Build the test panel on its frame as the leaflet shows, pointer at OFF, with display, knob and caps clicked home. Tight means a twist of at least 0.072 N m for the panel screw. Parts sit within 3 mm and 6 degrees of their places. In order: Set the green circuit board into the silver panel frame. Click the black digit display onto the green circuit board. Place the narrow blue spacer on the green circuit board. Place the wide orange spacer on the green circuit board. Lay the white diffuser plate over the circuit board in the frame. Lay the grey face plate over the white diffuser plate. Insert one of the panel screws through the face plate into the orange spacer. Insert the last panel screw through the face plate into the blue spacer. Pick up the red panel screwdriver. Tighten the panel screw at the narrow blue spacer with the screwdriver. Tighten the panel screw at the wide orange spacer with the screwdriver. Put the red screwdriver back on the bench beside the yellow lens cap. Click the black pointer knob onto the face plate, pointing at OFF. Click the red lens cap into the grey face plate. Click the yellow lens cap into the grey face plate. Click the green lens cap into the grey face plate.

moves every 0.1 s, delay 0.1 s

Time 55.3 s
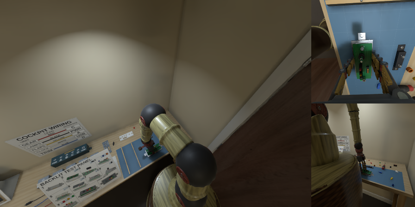C545 R492758349514599508453499588056e499590318

hold
R502500501
R501500500500501500500
R500500500
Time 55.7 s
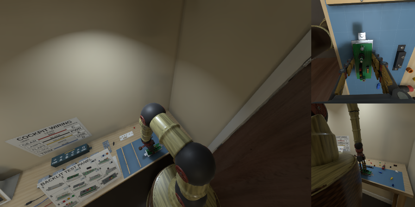C545 R493758349514599508452500588056e499590319

R500500499
R501500498500500499500
hold
R502500498
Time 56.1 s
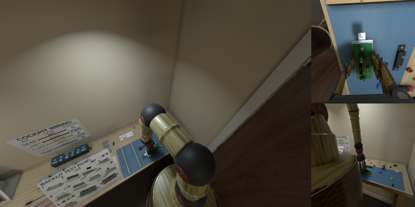C545 R492758349514599508452499588056e499590318

R503500499499501500500
hold
R503500500
R502500500500500499500
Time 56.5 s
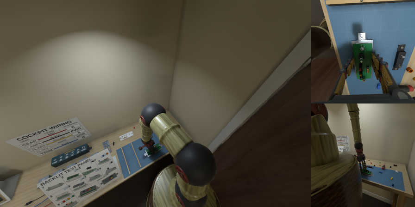C545 R493758349514599508453499588056e499590319

R501501500
hold
R501501499
hold
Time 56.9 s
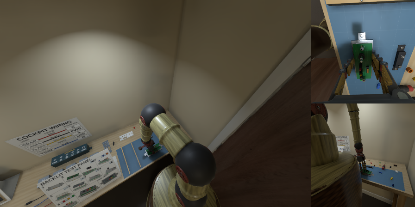C545 R492758349514599508452499588055e499590319

hold
R502502499
R502503499
hold
hold
